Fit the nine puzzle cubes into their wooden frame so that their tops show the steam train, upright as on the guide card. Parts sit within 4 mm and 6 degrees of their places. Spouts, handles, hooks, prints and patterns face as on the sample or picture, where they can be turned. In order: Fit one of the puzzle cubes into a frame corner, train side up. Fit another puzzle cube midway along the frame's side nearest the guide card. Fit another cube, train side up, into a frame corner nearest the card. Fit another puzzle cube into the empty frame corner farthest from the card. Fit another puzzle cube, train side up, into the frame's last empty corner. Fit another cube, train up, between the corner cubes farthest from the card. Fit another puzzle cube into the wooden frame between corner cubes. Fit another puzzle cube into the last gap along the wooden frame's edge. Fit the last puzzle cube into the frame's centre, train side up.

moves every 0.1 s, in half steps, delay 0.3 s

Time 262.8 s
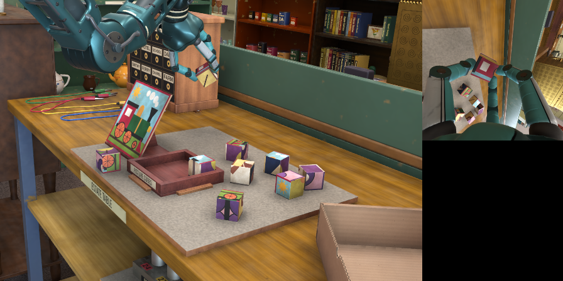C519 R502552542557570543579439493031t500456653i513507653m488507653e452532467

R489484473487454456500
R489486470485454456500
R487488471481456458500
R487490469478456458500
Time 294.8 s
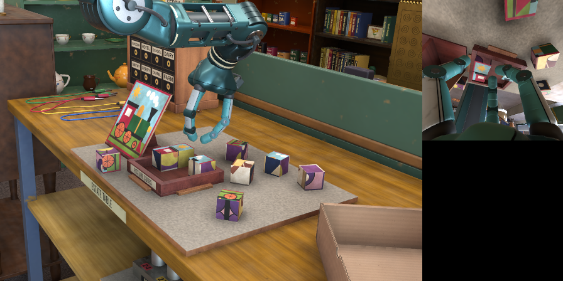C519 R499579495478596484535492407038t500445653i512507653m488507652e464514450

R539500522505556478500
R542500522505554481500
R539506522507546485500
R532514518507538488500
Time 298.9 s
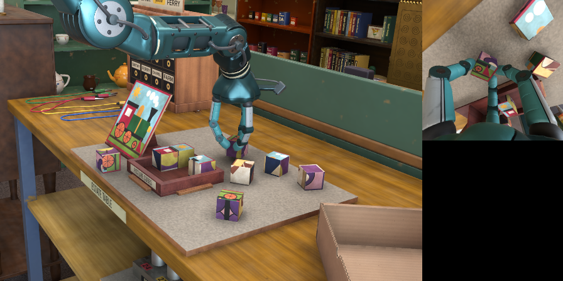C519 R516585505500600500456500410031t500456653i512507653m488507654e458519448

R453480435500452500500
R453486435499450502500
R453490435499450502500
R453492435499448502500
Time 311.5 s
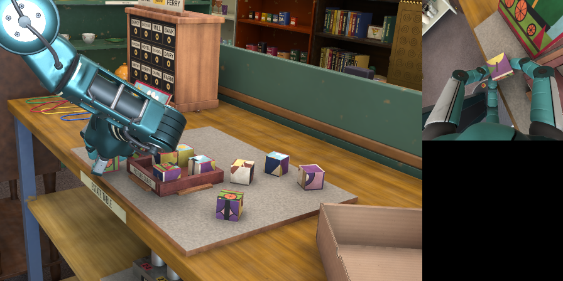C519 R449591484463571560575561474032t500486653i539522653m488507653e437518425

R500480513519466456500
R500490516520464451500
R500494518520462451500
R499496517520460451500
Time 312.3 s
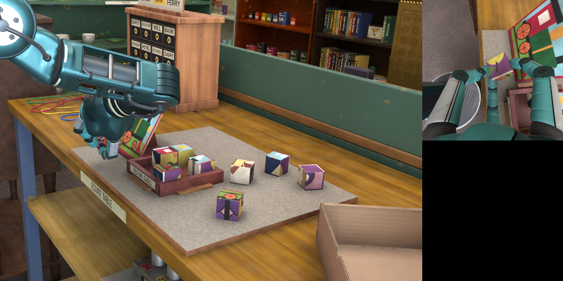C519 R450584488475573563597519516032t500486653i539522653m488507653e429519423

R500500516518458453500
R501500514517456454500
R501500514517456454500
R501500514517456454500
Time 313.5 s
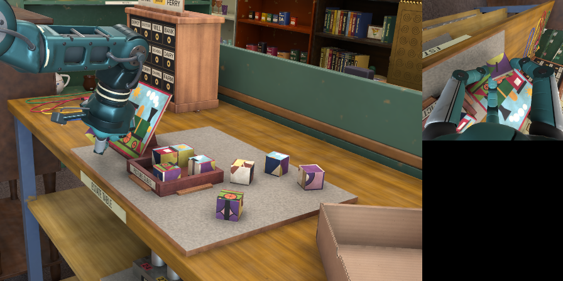C519 R450584498480568571515430570032t500486653i539522653m488507653e422520420

R503506515509454455500
R503510515509456458500
R502518510507464464500
R502522504505472473500
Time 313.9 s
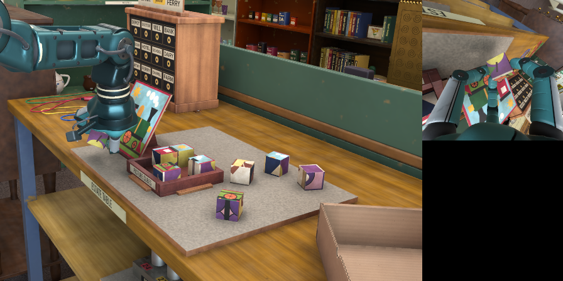C519 R451585501478568570468428561032t500486653i539522653m488507653e421520418

R500524500504486485500
R500524500
hold
R500504500500500500500
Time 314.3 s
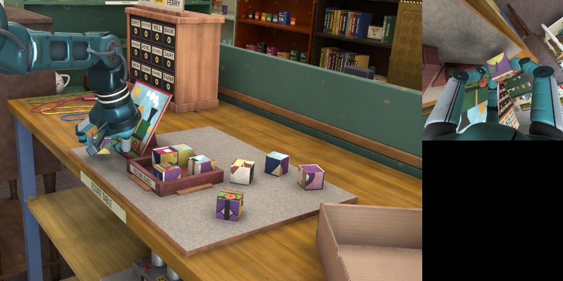C519 R451589503478571567435438544032t500486653i539522653m488507653e420520417

Rt500499500m500500499
Rt500499499
Rt500498499
Rt500499499
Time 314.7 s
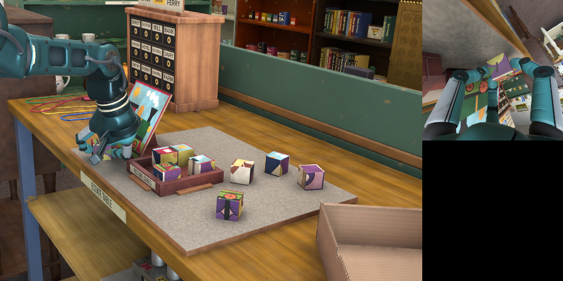C519 R451592503478571567433439542031t500487653i539522653m488507653e421520418

Rm502499500
hold
hold
Rt500502501i507504500m501500500
Rt500504500
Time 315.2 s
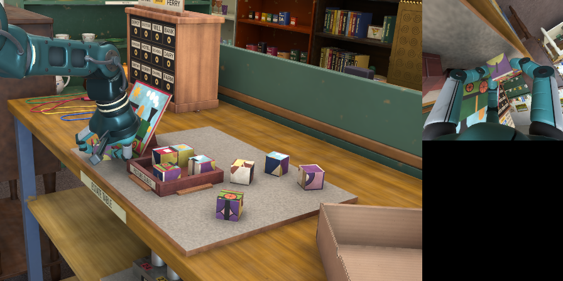C519 R451592503478571567433439542032t500485652i538522653m488507652e421520418

Rt500505500i507504500
Rt500501500i506503500
Rt500498500i502501500
hold
hold
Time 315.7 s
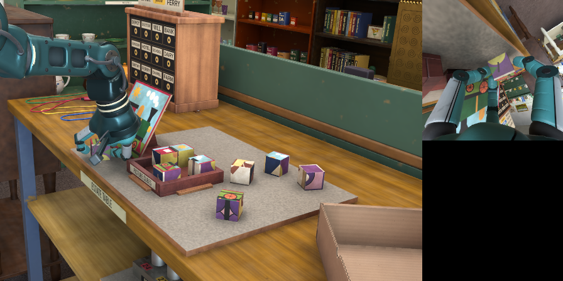C519 R451592503478571567433439542034t500489652i545526653m488507652e421520418

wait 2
R502486501
R502472501498500499500
R502460501494496495500
R500456500488492490500
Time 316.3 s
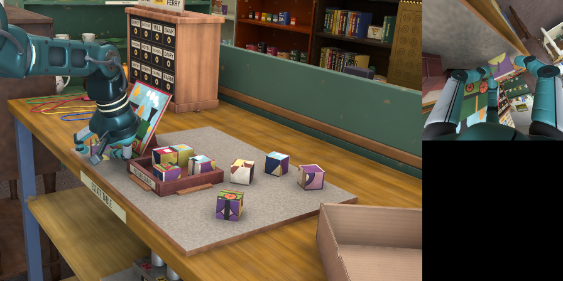C519 R451592503478571567433439542037t500486652i547527653m488507652e421520418

R497460500475484480500
R493472499463476469500
R491482498457472467500
R488490495455470470500
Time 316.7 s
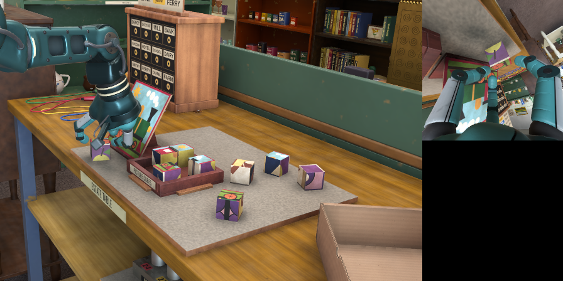C519 R452584503479575563430444543037t500486652i547527653m488507652e420520417

R485494493455470473500
R484498492455470476500
R486502491459472481500
R489506494465476486500
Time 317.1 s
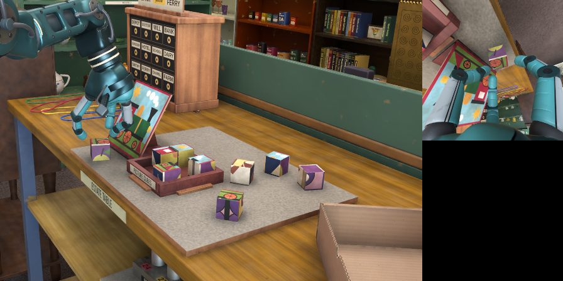C519 R450580502488593535412474540037t500486652i547527653m488507652e423520425

R493512496478486492500
R497516497490492497500
R500512500
hold
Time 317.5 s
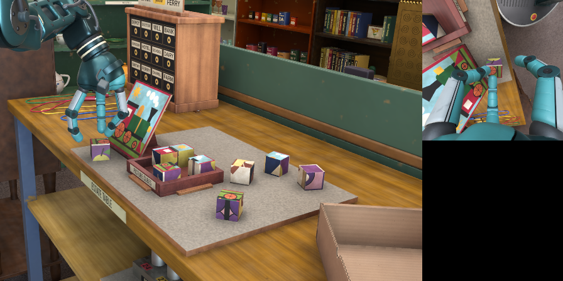C519 R447581499499600505403497526037t500486652i547527653m488507652e423518435

hold
hold
Ri488493500m493504499
Ri493496503
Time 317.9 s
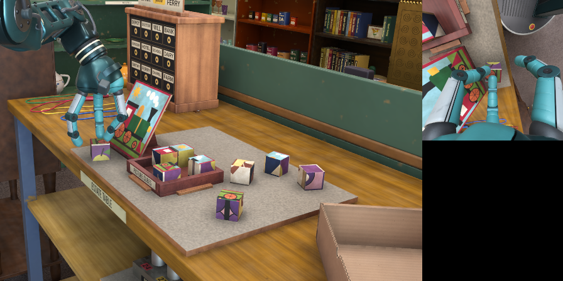C519 R447583499500600500402500522037t500486652i547527653m488507652e423518438

Ri493496503m492505500
Ri493496502m490506501
Ri490494501m489506502
Ri489494500m489507501
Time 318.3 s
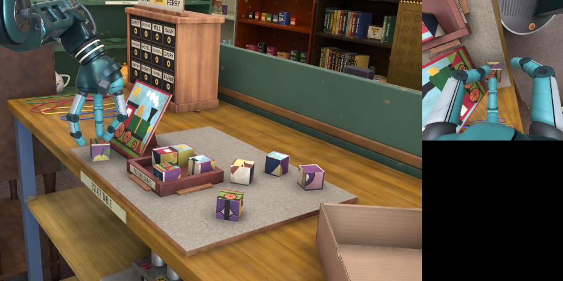C519 R447583499500600500402500522036t500486652i540523654m483510651e423518437

Ri489494499m489507501
Ri489494499m489506501
Ri489494498m489507500
Ri489494498m489506499
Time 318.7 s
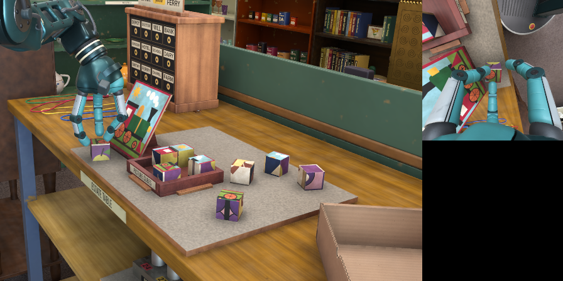C519 R447583499500600500402500522037t500486652i530517656m472516653e423518437

Ri490494498m490506499
hold
hold
hold
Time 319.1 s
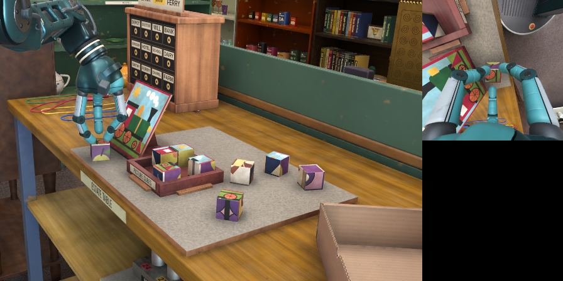C519 R447583499500600500402500522037t500486652i518510654m459524653e423518437

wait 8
R500506500
R500514497
R498522499
R500524500498498499500
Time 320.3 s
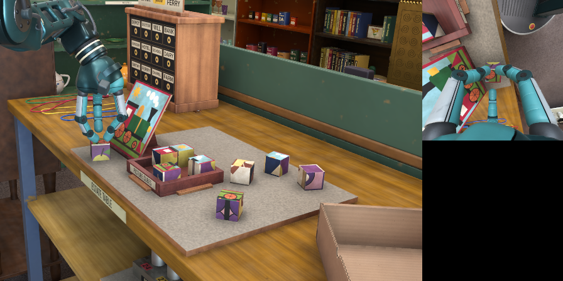C519 R447583499500600500402500522037t500486652i512507653m454527653e423518437

R500522500
R500518500500500500500
R500510500
hold
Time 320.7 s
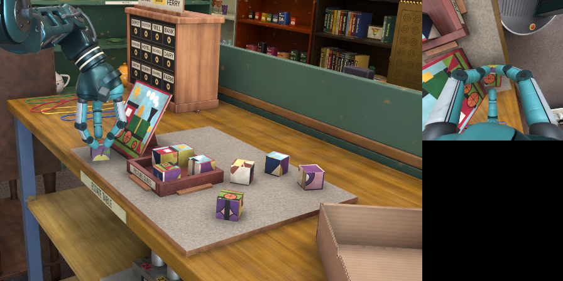C519 R447587499500600500402500522037t500486652i512507653m454527653e423517438

hold
Rm507496500
hold
Rm507496500
Rm506496500
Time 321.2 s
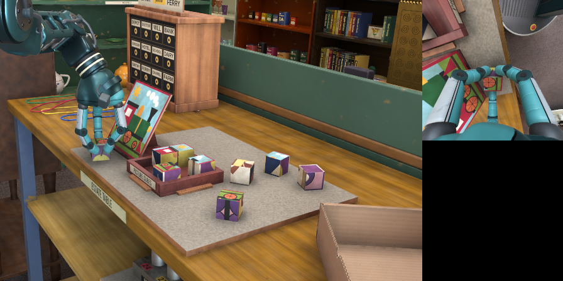C519 R447590499500600500402500522037t500486652i512507653m454527653e423517439

Rm506496500
Rt500499501m507496499
hold
Ri499499499
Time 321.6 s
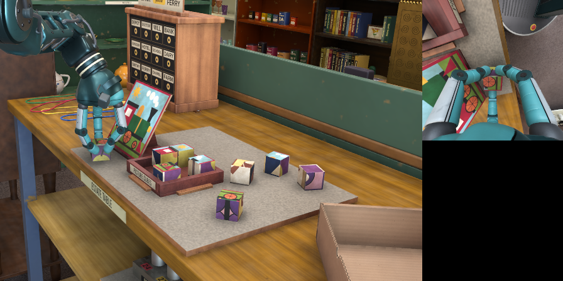C519 R447590499500600500402500522032t500486652i512507653m461523653e423517438

Rt500500501
hold
Rt500501500i498499499
hold
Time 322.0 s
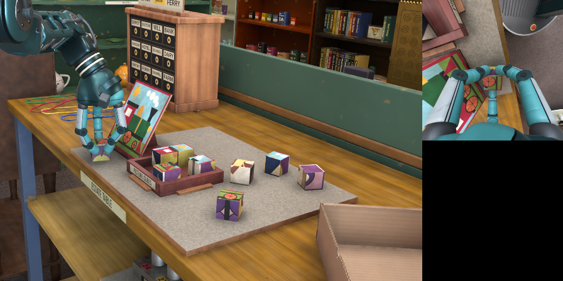C519 R447589499500600500402500522032t500486653i513507653m462522653e423517438

R500498500
R500484500
R504470498500498500500
R522458487500494500500
R544454469500488500500
R567456454500480500500
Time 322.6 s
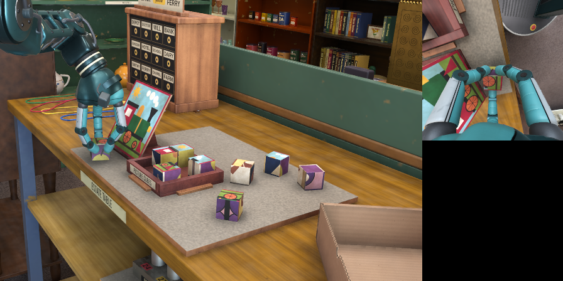C519 R447588499500600500402500522032t500486653i512507652m462522653e423517438

R582462446498476499500
R587468442498474499500
R584474445498476499500
R567486457498482499500
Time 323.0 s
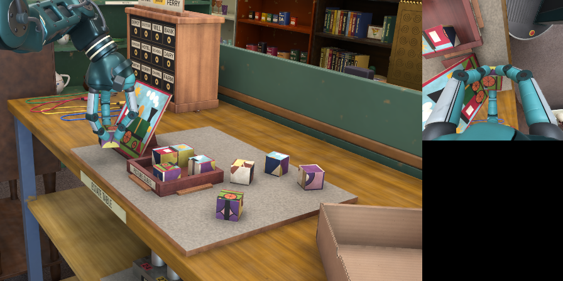C519 R455579493500600500401500513032t500486653i512507652m462522653e424519431

R548498470498488499500
R525512482
R508520494501496498500
R500516500
